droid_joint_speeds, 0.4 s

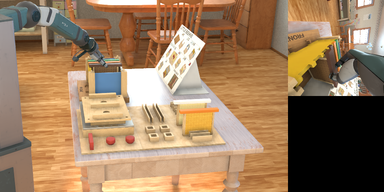R joints 70 77 44 5 -53, 333 -785 161, -30 -57 -76, 87 -50 3, 6, tips 16 33 124, 16 63 125, 7 45 63. Torso joints 716. Base. Camera -1305 423 804, 69 -62 -37, -66 -75 2

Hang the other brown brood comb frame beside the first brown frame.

[0.00, 0.05, -0.06, 0.01, 0.00, 1.00, 0.000, 0.000, 0.000, 0.000, 0.000, 0.000, 0.000, 0.000, -0.002, 0.000, 0.000, 0.000, 0.000]
